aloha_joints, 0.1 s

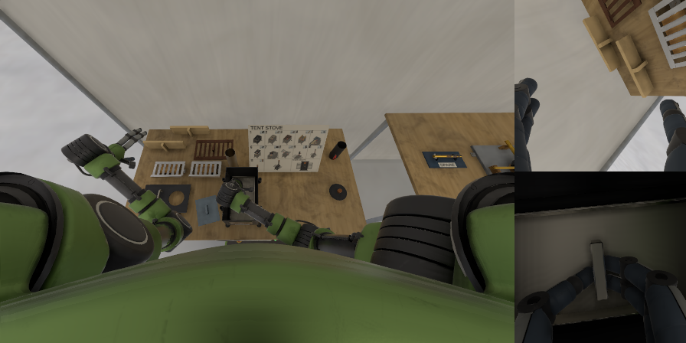R joints -59 2 90 -34 -80 -121, 332 82 101, -9 -15 -98, -100 1 9, 5, tips 0 -12 144, 12 10 146, -12 10 146. L joints 46 8 118 0 -103 -75, 488 518 346, 76 -11 -64, -49 56 -67, 126, tips 0 75 145, 12 -74 147, -12 -74 147. Torso joints 638. Base. Head 0 66. Camera 93 2 970, 41 0 -91, 0 -100 0
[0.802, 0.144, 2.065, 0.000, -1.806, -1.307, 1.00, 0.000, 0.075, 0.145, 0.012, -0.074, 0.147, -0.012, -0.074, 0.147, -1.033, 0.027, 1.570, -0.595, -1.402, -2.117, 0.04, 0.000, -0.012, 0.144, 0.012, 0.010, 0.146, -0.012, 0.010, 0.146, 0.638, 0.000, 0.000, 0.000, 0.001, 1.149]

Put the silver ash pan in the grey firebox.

[0.802, 0.144, 2.065, 0.001, -1.806, -1.307, 1.00, 0.000, 0.075, 0.145, 0.012, -0.074, 0.147, -0.012, -0.074, 0.147, -1.035, 0.034, 1.500, -0.603, -1.348, -2.076, 0.00, 0.000, 0.015, 0.129, 0.012, -0.013, 0.134, -0.012, -0.013, 0.133, 0.638, 0.000, 0.000, 0.000, 0.001, 1.149]
